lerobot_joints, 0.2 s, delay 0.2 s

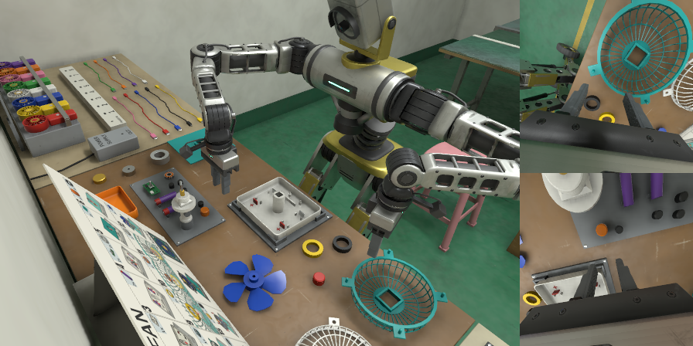R joints 93 24 -97 93 -87 84 68, 455 -68 84, 0 0 -100, 0 -100 0, 34. L joints 120 89 -120 136 -90 90 -28, 286 324 100, 0 0 -100, 96 27 0, 64. Torso joints 334. Base. Camera 845 585 718, -49 -61 -62, -79 61 2
{"right_j1.pos": 92.9, "right_j2.pos": 24.4, "right_j3.pos": -96.6, "right_j4.pos": 92.6, "right_j5.pos": -87.5, "right_j6.pos": 84.4, "right_j7.pos": 68.2, "right_grip.pos": 31, "left_j1.pos": 119.6, "left_j2.pos": 89.3, "left_j3.pos": -119.5, "left_j4.pos": 135.8, "left_j5.pos": -89.5, "left_j6.pos": 89.7, "left_j7.pos": -28.0, "left_grip.pos": 58, "t1.pos": 333.7, "forward.pos": 0.0, "left.pos": 0.0, "turn_left.pos": 0.0}

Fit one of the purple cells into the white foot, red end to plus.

{"right_j1.pos": 90.8, "right_j2.pos": 27.1, "right_j3.pos": -96.5, "right_j4.pos": 73.1, "right_j5.pos": -87.3, "right_j6.pos": 84.4, "right_j7.pos": 45.2, "right_grip.pos": 31, "left_j1.pos": 119.6, "left_j2.pos": 89.2, "left_j3.pos": -119.5, "left_j4.pos": 135.8, "left_j5.pos": -89.5, "left_j6.pos": 89.7, "left_j7.pos": -28.0, "left_grip.pos": 58, "t1.pos": 333.7, "forward.pos": -0.2, "left.pos": 0.1, "turn_left.pos": 0.0}
